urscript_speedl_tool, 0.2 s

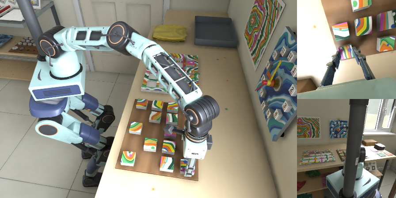R 136 674 352, 1 100 0, 12 0 99, 47. Camera 712, 0 70 71, 100 1 0

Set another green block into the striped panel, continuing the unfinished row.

speedl(in_tool([-0.002, 0.002, -0.035, 0.00, 0.00, 0.00]), a=5)
rq_move(183)
